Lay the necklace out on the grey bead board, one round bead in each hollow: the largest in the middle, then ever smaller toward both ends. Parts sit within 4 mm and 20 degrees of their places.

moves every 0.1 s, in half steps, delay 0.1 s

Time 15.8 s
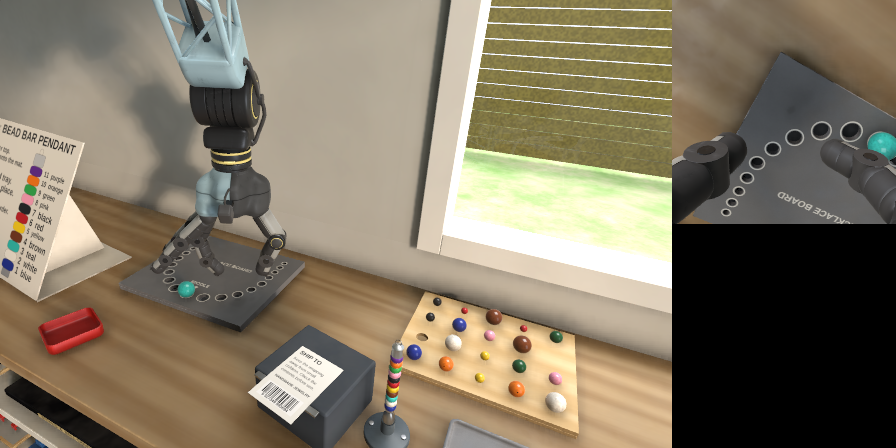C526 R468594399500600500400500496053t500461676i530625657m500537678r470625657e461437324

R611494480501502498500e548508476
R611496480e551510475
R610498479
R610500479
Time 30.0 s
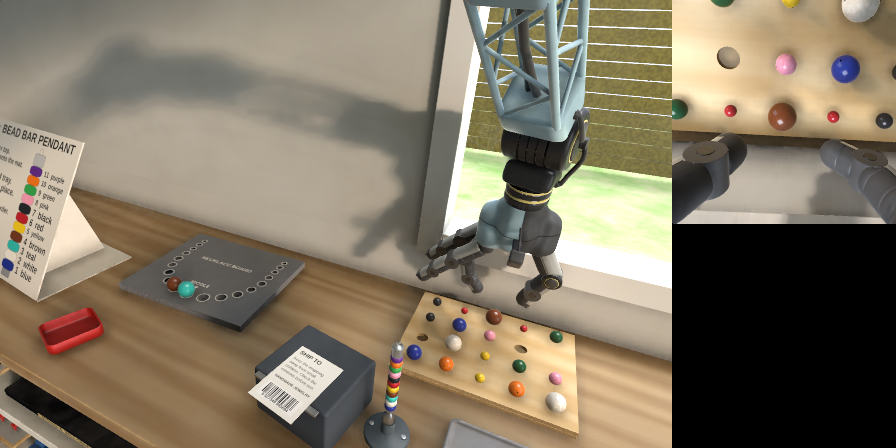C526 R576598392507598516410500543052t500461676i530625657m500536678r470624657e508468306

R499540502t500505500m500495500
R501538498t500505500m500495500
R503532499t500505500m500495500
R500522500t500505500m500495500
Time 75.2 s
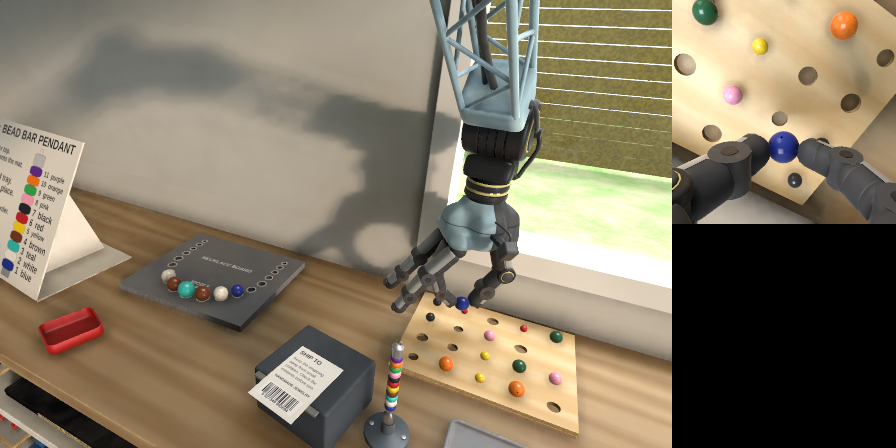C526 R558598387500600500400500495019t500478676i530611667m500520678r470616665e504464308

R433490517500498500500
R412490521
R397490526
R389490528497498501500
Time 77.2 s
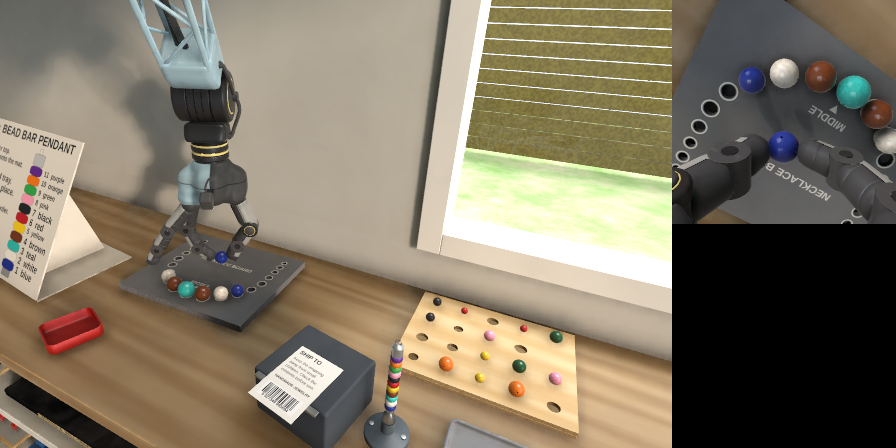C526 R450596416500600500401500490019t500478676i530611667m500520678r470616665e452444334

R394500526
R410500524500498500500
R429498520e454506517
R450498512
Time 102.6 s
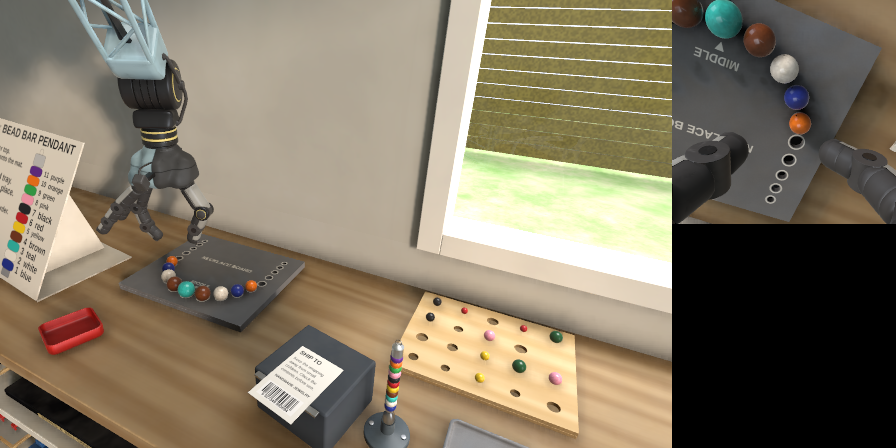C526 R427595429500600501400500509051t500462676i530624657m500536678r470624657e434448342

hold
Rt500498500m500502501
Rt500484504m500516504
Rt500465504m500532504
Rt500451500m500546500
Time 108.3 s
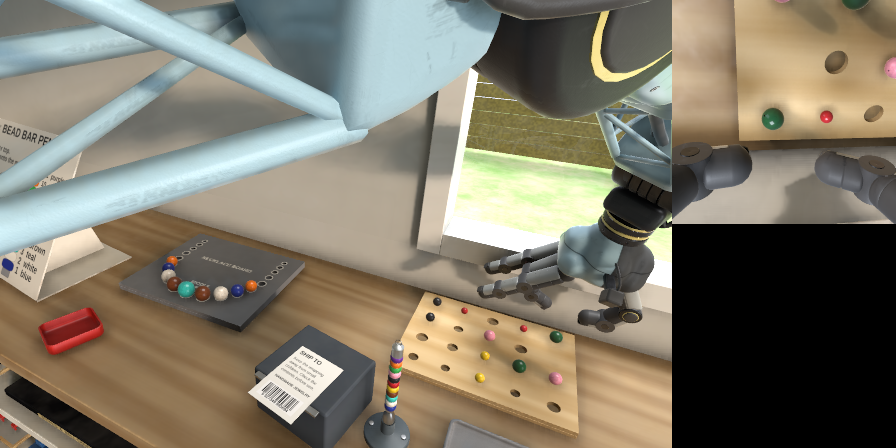C526 R598602382496597524410486541040t500467658i530623659m500530660r470623659e522488294

hold
hold
R499514502t500504500i500502498m500497500r500502498
R500528500t500506500m500495500
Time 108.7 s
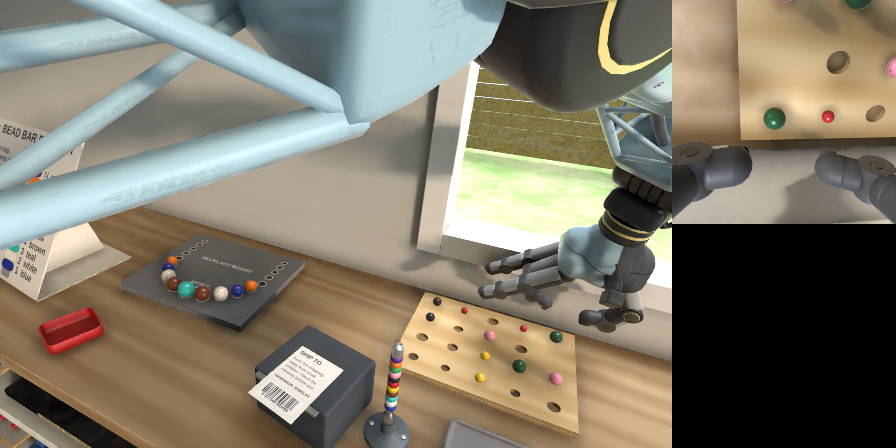C526 R598602382497597525410486541040t500467658i530622659m500530660r470623659e522487294

R498540499m500495500
R500540500m500495500
R500538500t500503500m500495500
R500534500m500495500
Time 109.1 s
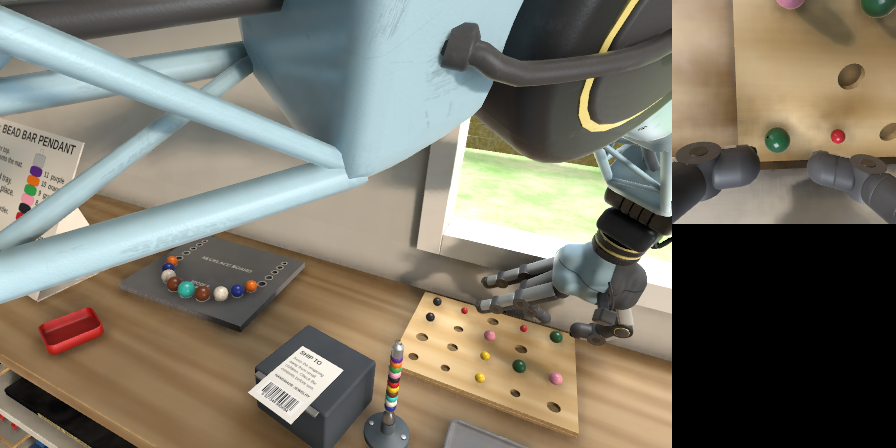C526 R598610382496597525410486541029t500472658i530621660m500525660r470622660e523492295

R500522500t500503499m500495500
R498514499t500504499m500495500
Rm500495500
Rt500504500m500495500
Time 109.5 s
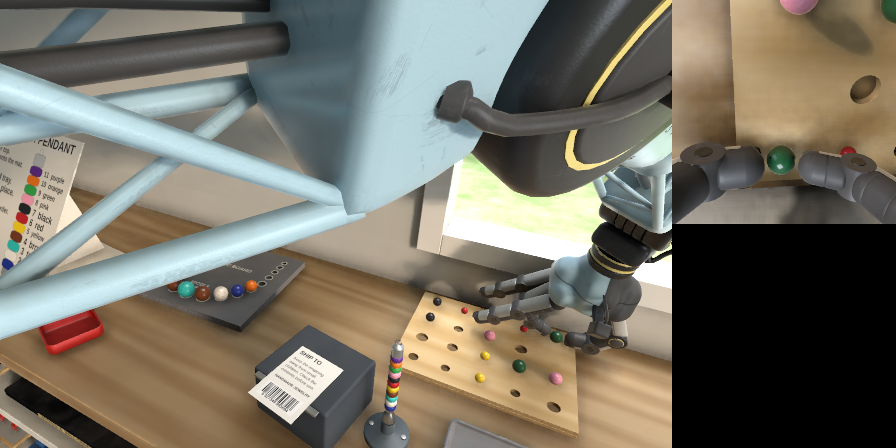C526 R598614382496597525410486541021t500475658i530621660m500519660r470622660e523496295

Rt500504500m500495500
Rt500504500m500499500
Rt500499499m500499499
Rt500500499i500501499m500497498r500500499
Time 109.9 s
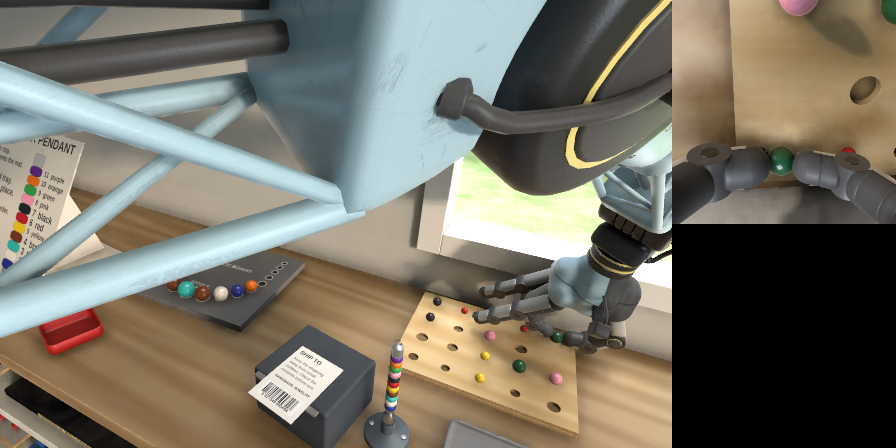C526 R598614382497597525410486541014t500479658i530621660m500516661r470622660e523496295

Ri500499501m500496498r500498501
Rt500501500i500497502r500497502
R500494500i500498502r500499500
R500488500i500498502r500502499
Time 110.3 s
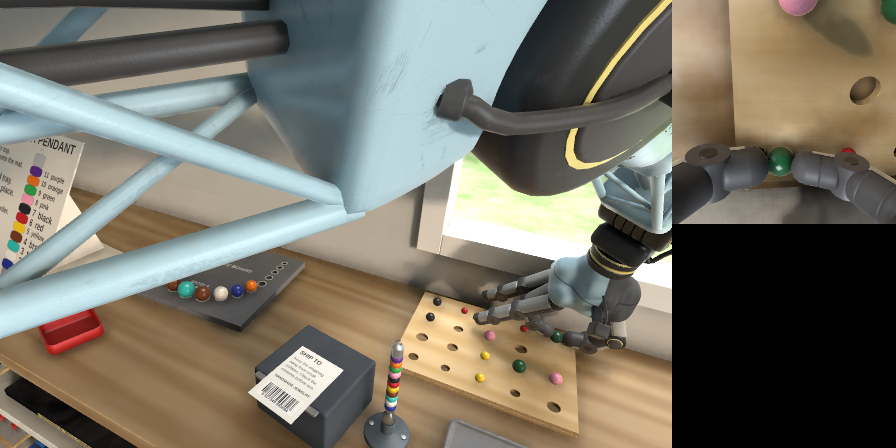C526 R598614382496597525410486541014t500478658i530619662m500515660r470616665e523496295

R500480500t500502499i500496503
R500472500i500498501
R500466500r500501499
R500462500
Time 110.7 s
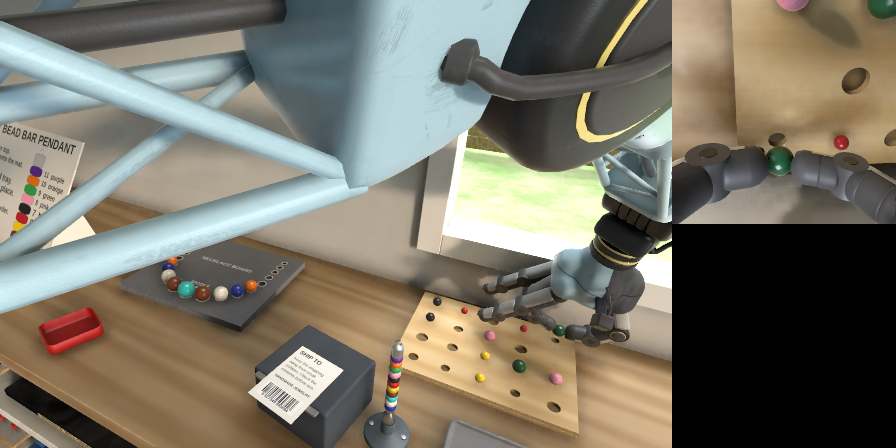C526 R598610382497597525410486541014t500478658i530612667m500515660r470617664e523493295

R500466500i500505496r500498501
R500472500r500497502
R500484500
Rr500496503
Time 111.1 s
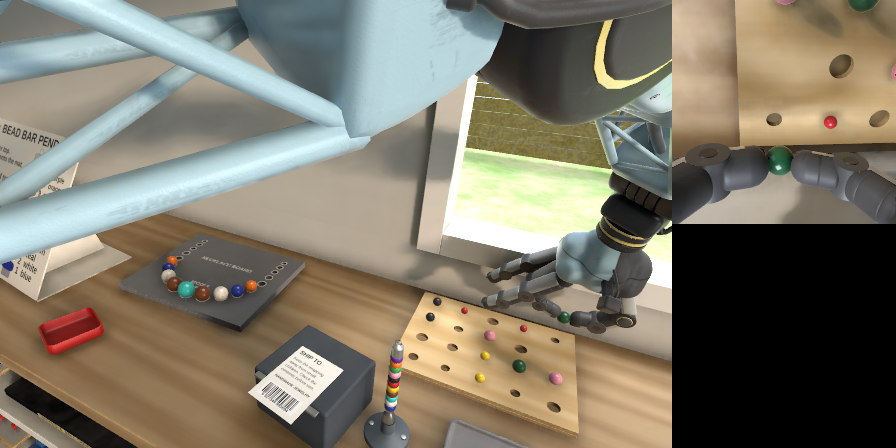C526 R598603382497597525410486541014t500478658i530612668m500515660r470614665e522488294

hold
hold
R487498502
R474494505499498502500
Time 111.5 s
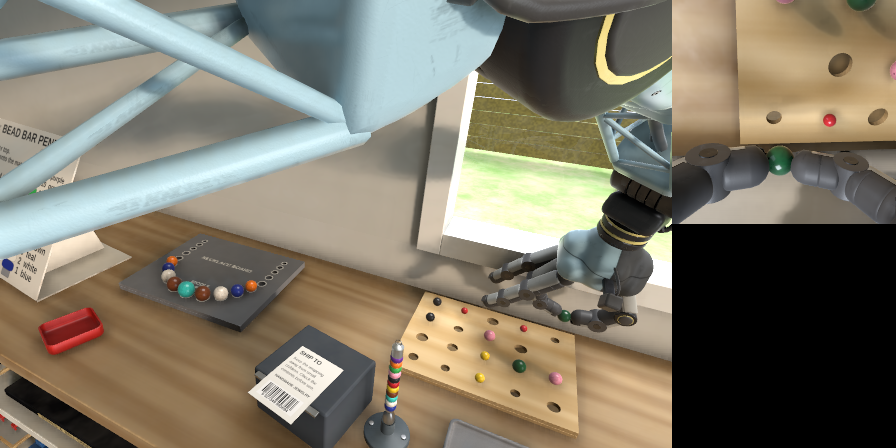C526 R598603382496597525410486541014t500478658i530612667m500515660r470611668e522488294

R455490508497496501500
R439488511496494500500e478448512
R420484516496492500500e469434516
R403482520496492500500
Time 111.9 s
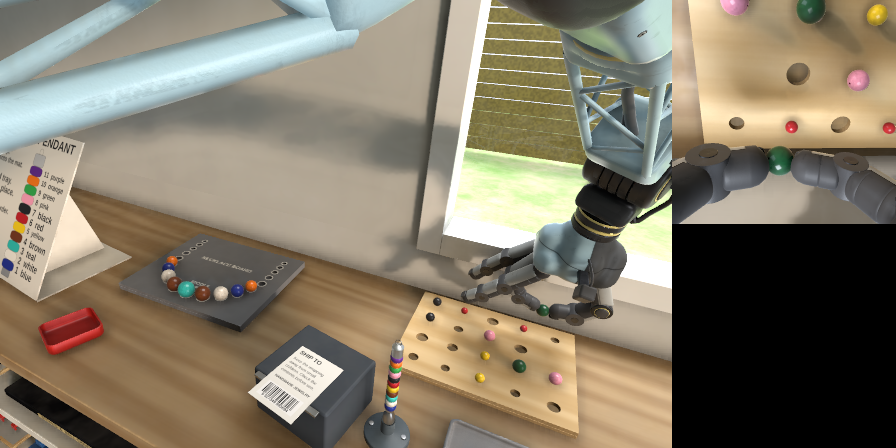C526 R588602384496597523409487538014t500478658i530612667m500515660r470611668e519481295

R395482522494494501500
R395482522494494501500
R394484524493494500500
R393486525493496500500
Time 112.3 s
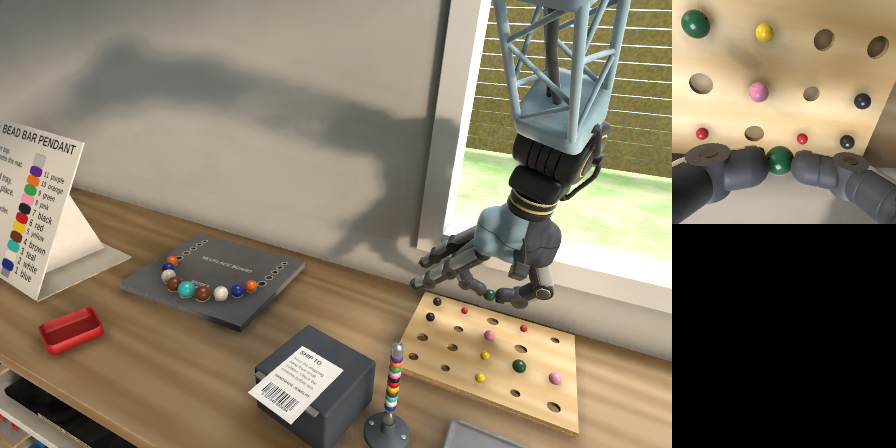C526 R566598388495598520407488534014t500478658i530612667m500515660r470611668e512466298

R392488527494498501500
R393490528494500501500
R395490529493500500500
R394492531492500502500
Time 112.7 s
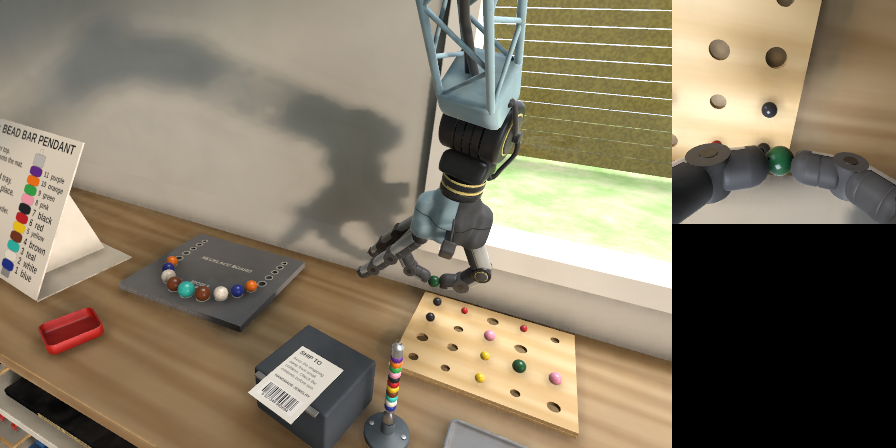C526 R544596394495599516407490534014t500478658i530612667m500515660r470611668e501456304

R394496531493502500500
R395500529494502501500
R394502531494502501500
R396502532493502500500
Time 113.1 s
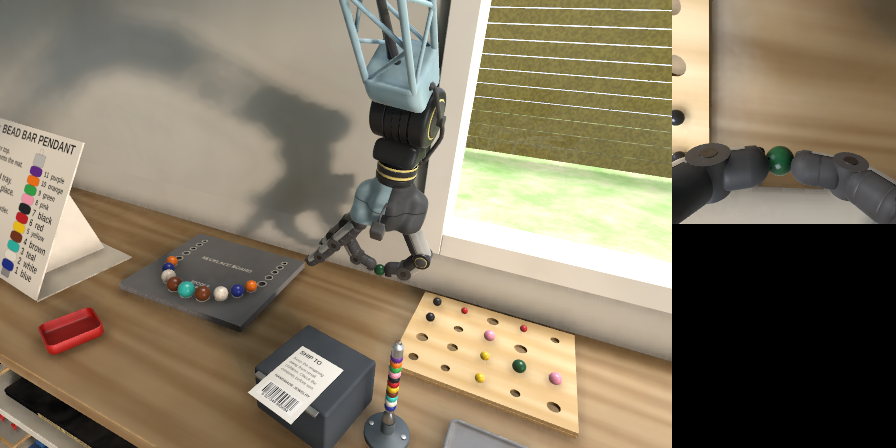C526 R522595400495599512407491536014t500478658i530612667m500515660r470611668e490449312

R396504532493504500500
R393508532494504501500
R394512531494504501500e435496544
R396512532494504501500
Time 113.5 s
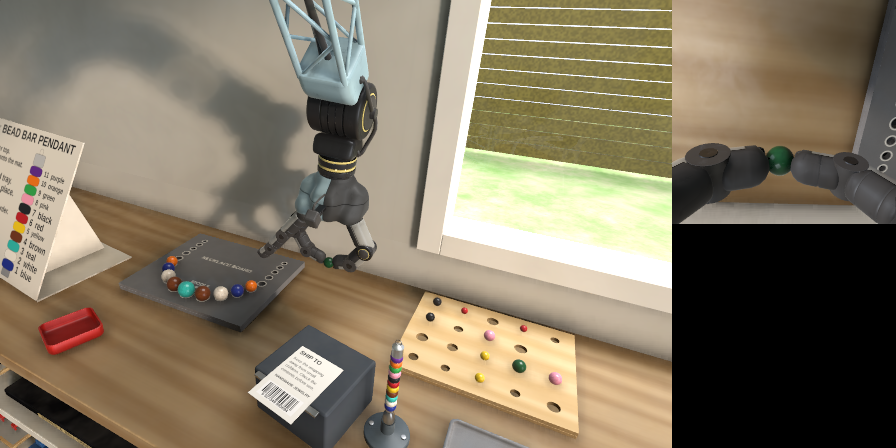C526 R500596407495600508408492539014t500478658i530612667m500515660r470611668e478447321

R398512531494502501500
R405514528496502500500
R421512524496504500500
R434510520
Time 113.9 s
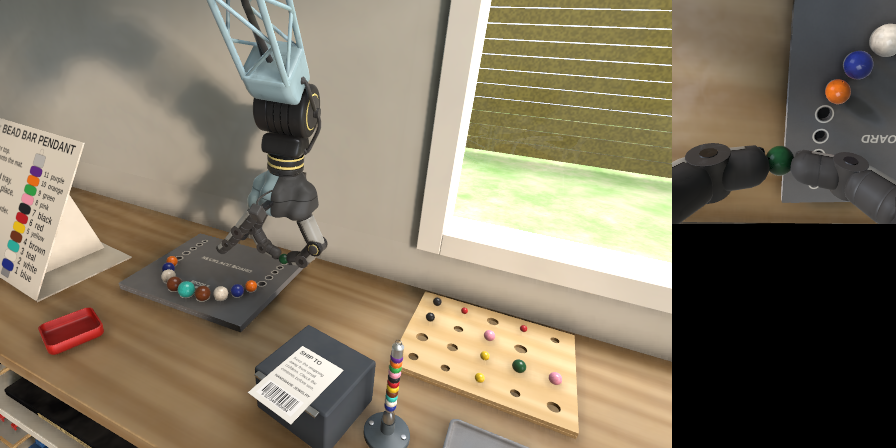C526 R482599413495600504409494540014t500478658i530612667m500515660r470611668e465447330

R454508514497502501500
R470506507
R485502505
hold
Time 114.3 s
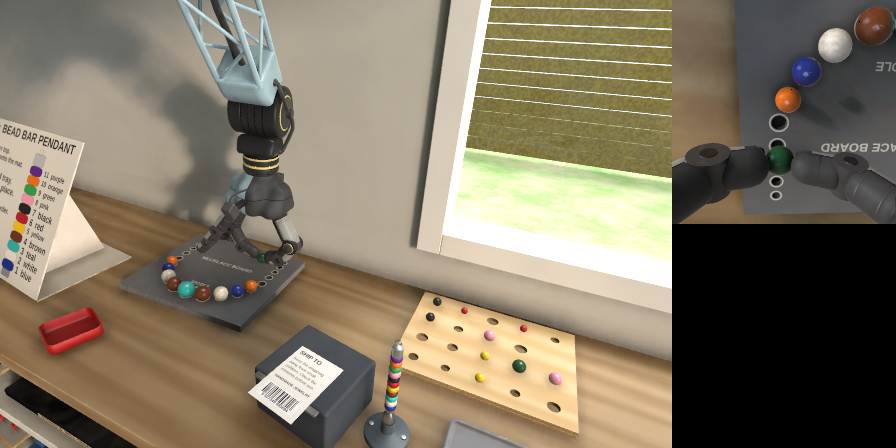C526 R471601416495600502410494542014t500478658i530612667m500515660r470611668e459449334

hold
hold
R499512497
R500526496
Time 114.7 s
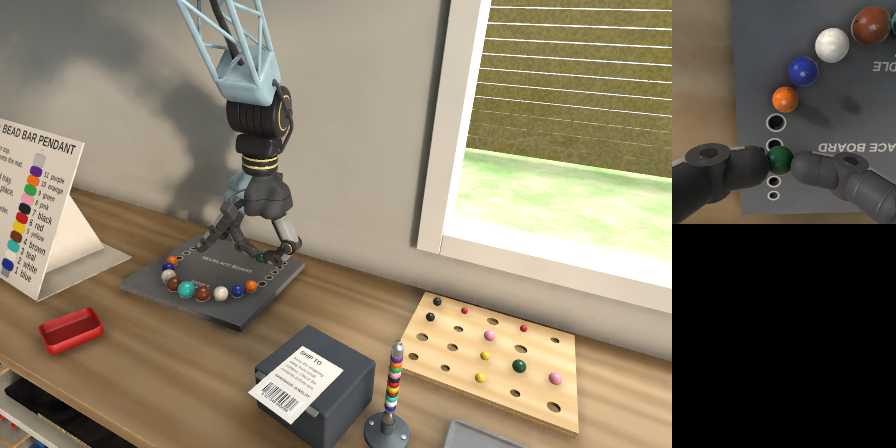C526 R471601416495600503410494542014t500478658i530612667m500515660r470611668e459449334

R502538497
R501540498
R499538497
R500532500
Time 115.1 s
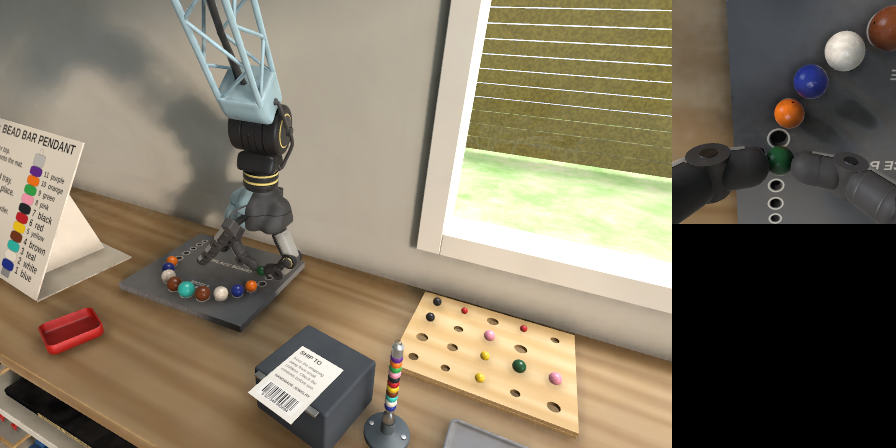C526 R471607415495600502410494542014t500478658i530612667m500515660r470611668e460453336

R500524500
R500516500
R500506500
hold
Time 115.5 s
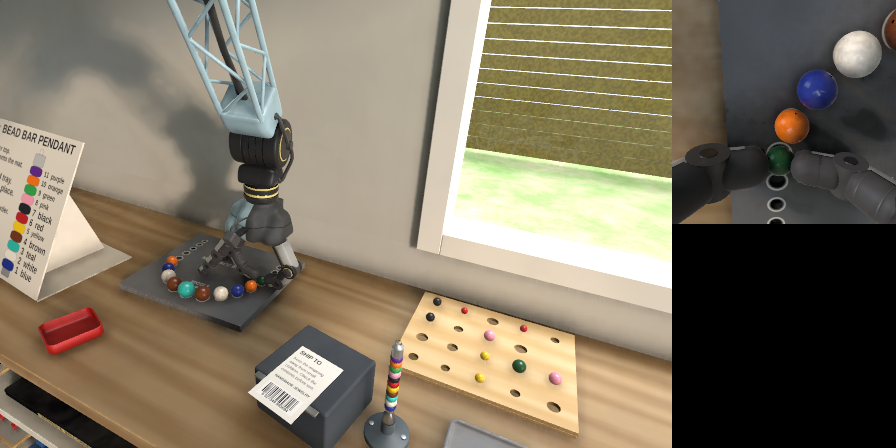C526 R471613415495600502410494542014t500478658i530612667m500515660r470611668e461456338

hold
R500502500i500504497m500498500
Rt500501500i500501499m500499500
R500504500t500499500i500501500m500501500
hold
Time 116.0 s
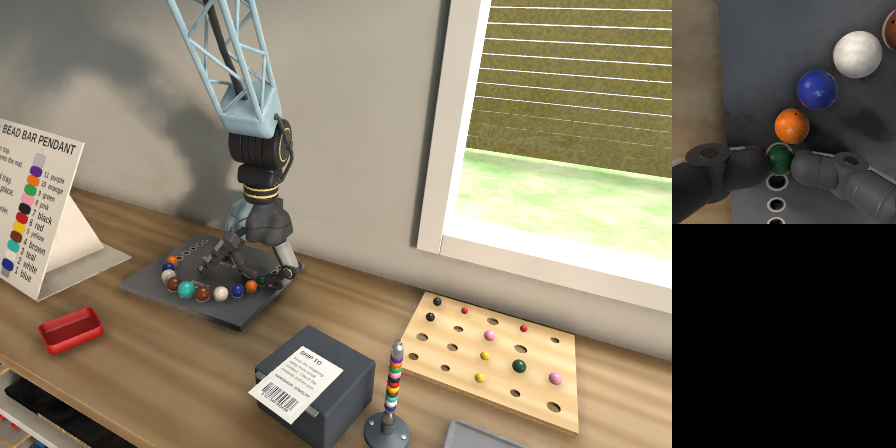C526 R471613415495600503410494542014t500478657i530612667m500515660r470611668e461457338

Rt500498500m500501500
R500500500i500500501m500501500
Rt500496500i500501500m500503500
R501498498t500492500i500503497m500510500r500505497
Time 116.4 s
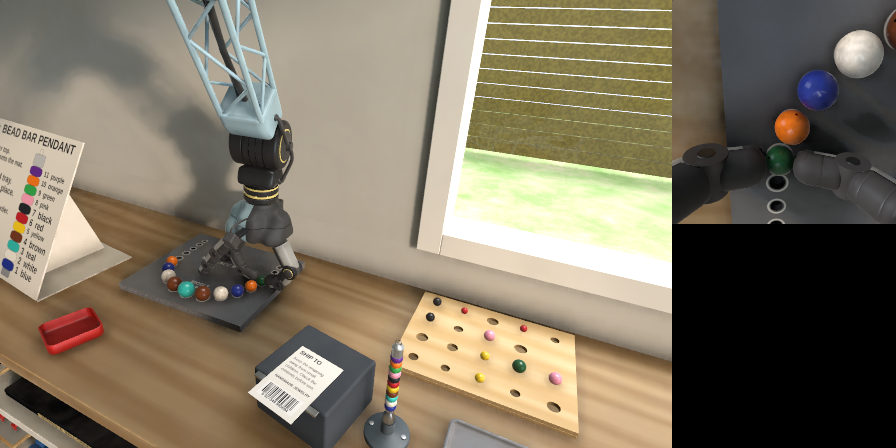C526 R471613415495600502410494542017t500477657i530613667m500516660r470611668e461457338

R501488498t500490501i500507495m500512500r500509493
R501476498t500491501i500506496m500511500r500510492
R504460498t500496500i500512490r500508493
R513452494500498500500t500499500r500506495
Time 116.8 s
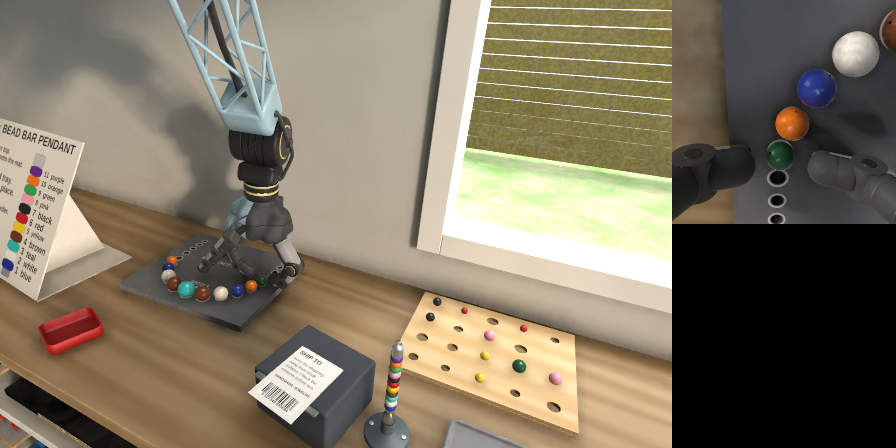C526 R471611415495600503410494542036t500468658i530614666m500527660r470618663e461455337

R541450483500492500500i500508493
R569456468498486499500r500502498
R591468455497484501500
R599476453499482502500
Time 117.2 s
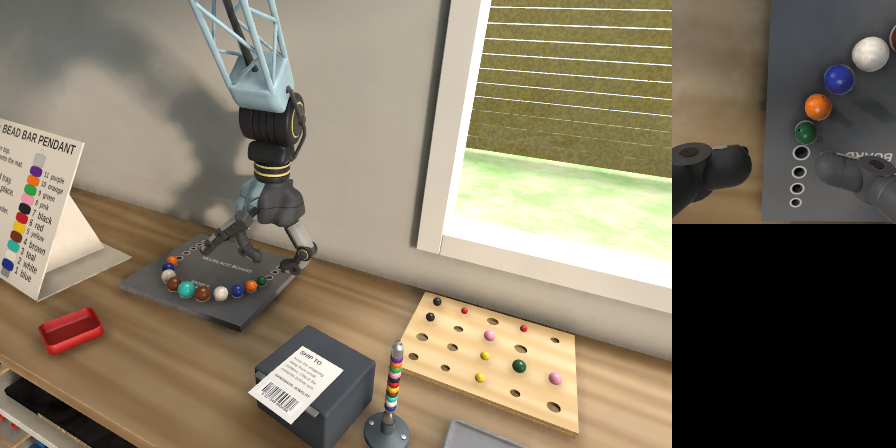C526 R479601412495600502407495537040t500467658i530624658m500530660r470624658e464449331

R603482451500480500500
R604484449500480500500e555494457
R604486449500480500500
R606490450500482500500
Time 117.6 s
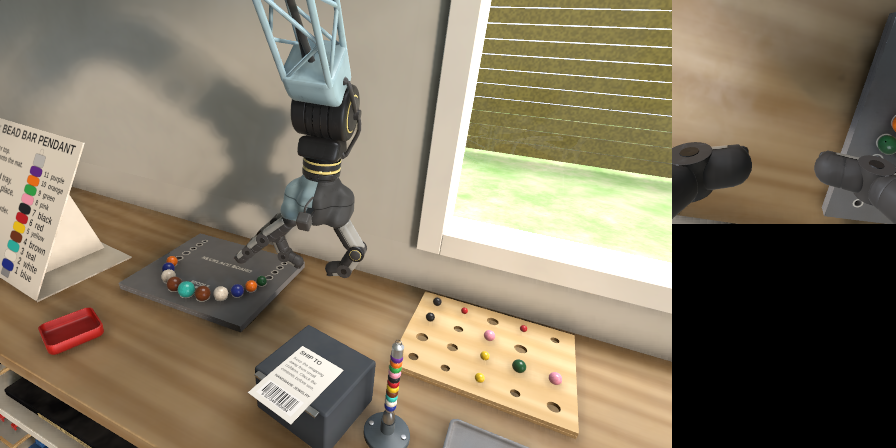C526 R500597401495600501403495524040t500467658i530624657m500530660r470624657e477447321

R606494450500482500500
R604496449500480500500
R604500449500480500500
R604504449498482499500
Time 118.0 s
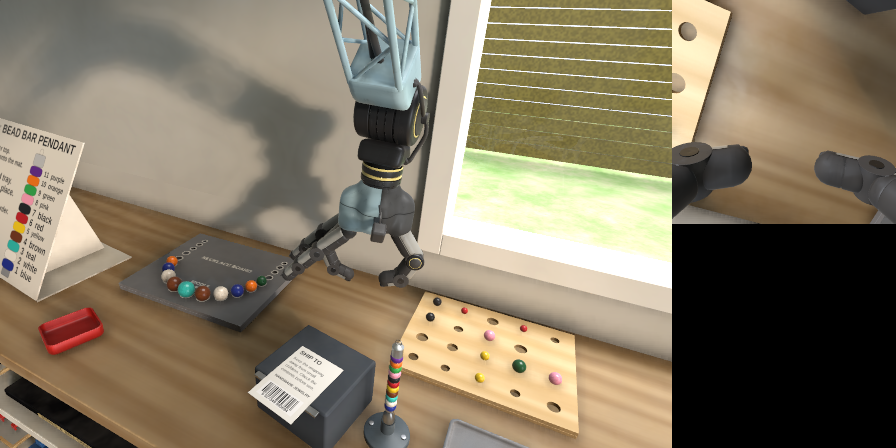C526 R522595391494600501401494510040t500467658i530624657m500530660r470624657e489448312

R606506450498482499500
R605508452501480498500
R604512449501480498500
R604512449500482500500
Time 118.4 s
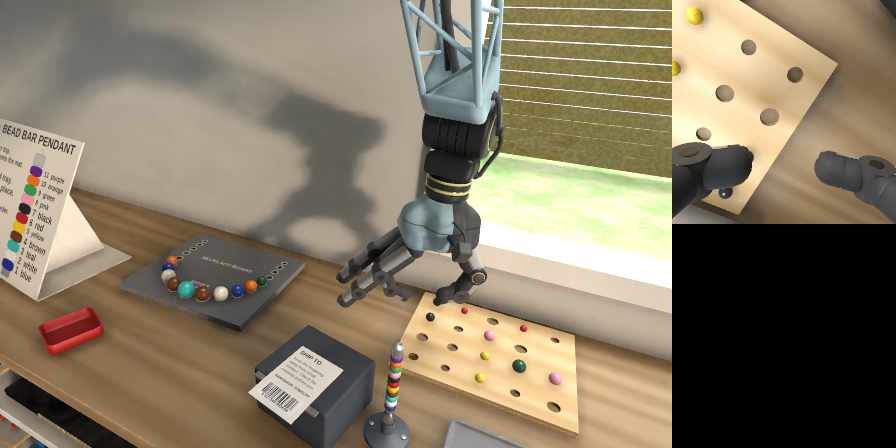C526 R543597380495600499400495495040t500467658i530624657m500530660r470624657e501454303

R602516450500482500500
R597516454501484498500
R584514460501486498500
R568512467499488497500
